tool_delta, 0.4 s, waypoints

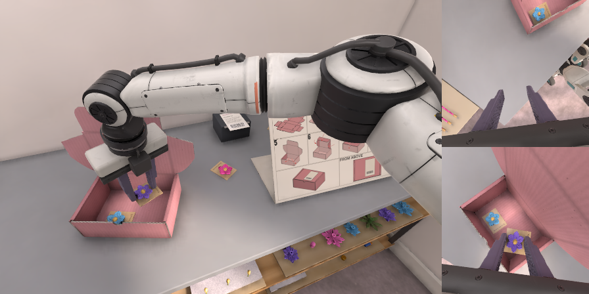R -186 387 299, -15 98 15, 72 0 69, 41. L -463 322 113, 0 100 0, 93 0 -36, 52. Base. Camera 498, 0 65 76, 100 0 0

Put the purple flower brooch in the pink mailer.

R489500549500500500497 L499499500499500499500 B500500500
